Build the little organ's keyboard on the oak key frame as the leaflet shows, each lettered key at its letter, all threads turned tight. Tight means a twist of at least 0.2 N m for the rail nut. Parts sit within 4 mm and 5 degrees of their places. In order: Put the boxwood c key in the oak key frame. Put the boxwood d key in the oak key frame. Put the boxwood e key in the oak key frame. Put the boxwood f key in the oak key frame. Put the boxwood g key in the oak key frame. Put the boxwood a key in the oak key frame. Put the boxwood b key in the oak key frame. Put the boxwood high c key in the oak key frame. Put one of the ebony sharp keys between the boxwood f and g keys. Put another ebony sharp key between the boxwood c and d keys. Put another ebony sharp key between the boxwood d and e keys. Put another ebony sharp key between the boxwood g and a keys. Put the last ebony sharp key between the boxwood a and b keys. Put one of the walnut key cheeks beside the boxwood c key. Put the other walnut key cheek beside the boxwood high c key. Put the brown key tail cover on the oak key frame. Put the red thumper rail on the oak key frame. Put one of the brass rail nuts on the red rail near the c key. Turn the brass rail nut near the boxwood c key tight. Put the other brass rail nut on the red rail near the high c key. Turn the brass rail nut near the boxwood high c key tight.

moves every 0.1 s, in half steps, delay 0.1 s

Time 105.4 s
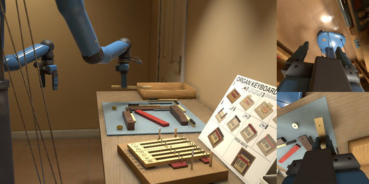C512 R486582668500600501503499600021e452531597 L380588666500600500582500443094e336546602

R555494385497546501500
R555500385498548499500
R552502385498548499500
R550500384499548502500
R552500383499550502500
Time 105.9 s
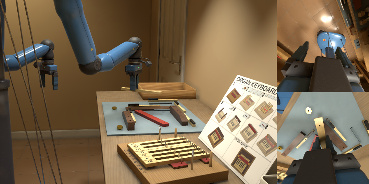C512 R500581636500600501545499589021e452540577 L380587666500600500582500443094e336546602

R552502383498552499500
R550502381498552499500
R547500382498550499500
R546500381497550501500
R544502380497550501500
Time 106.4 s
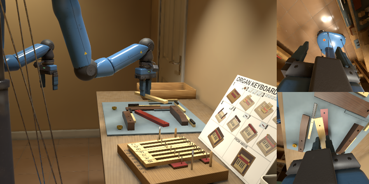C512 R514581604500600501581500558021e450544563 L380587666500600500582500443094e336546602

R544502380498550499500
R542500379498552499500
R538500378498552499500
R536502377497550501500
R535502376497550501500
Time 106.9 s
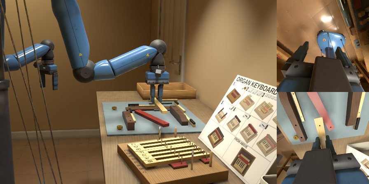C512 R525581571500600501599500513021e450545555 L380587666500600500582500443094e336546602

R532500376498550499500
R532500376498550499500
R530500375500552500500
R526500374499552502500
R526500374497550501500
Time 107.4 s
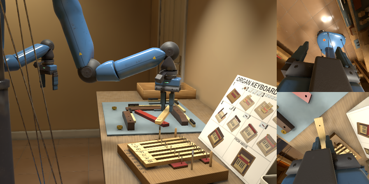C512 R534581537500600501594501466021e457543547 L380587666500600500582500443094e336546602

R526500374498548499500
R524500373498548499500
R522500372497548501500
R521500374497548501500
R521500374498546499500
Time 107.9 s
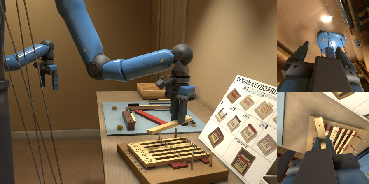C512 R541581503500600501569501428021e467538535 L380587666500600500582500443094e336546602

R521500374498542499500
R519504377498538499500
R518510386500534500500
R513522414500522500500
R507532447498510499500
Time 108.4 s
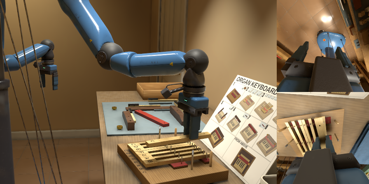C512 R546583471500600501539501408021e479526517 L380587666500600500582500443094e336546602

R503532475
R501524491
R500516500
R500508500
R500504500
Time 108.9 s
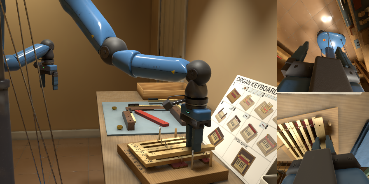C512 R547590466500600500537500407021e482521512 L380587666500600500582500443094e335546602

hold
hold
hold
hold
R500502500
R500504500
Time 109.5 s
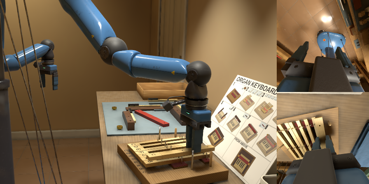C512 R547590466500600500537500407021e483521512 L380587666500600500582500443094e336546602

R500506500
R500506500
R500506500
R500506500
R498508499
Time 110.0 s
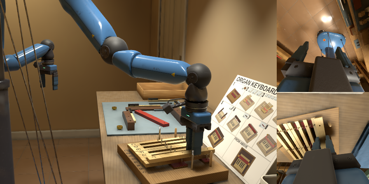C512 R547592466500600500537500407021e483520512 L380587666500600500582500443094e336546602

R498510499
R500510500
R500508500
R500508500
R500510500
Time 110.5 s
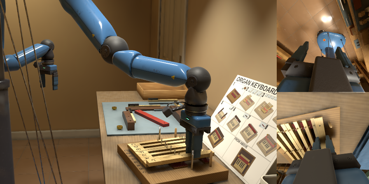C512 R547595466500600500537500407021e483520512 L380587666500600500582500443094e335546602

R500508500
R500508500
R500506500
hold
R500500500
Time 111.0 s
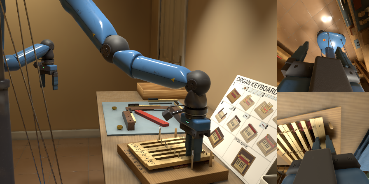C512 R547597466500600500537500407021e484519511 L380587666500600500582500443094e336546602

hold
hold
R500500500499500502510
R500500500499500502507
hold
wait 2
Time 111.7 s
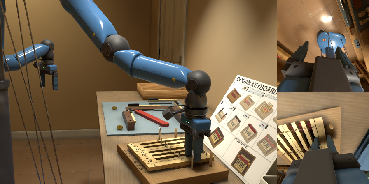C512 R547597466500600500537500407028e484519511 L380587666500600500582500443094e336546602

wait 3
R500482500
R499462502500500500492
R500452510
R505450525
R511456558500494500500
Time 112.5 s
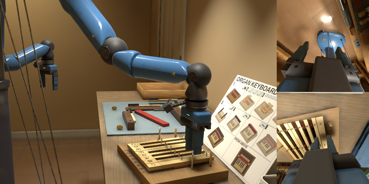C512 R547590467500600500537500407022e482521513 L380587666500600500582500443094e336546602

R514470590500488500500
R517484609500478500500
R520492618502468501500
R521498621502464501500
R519500620502460501500
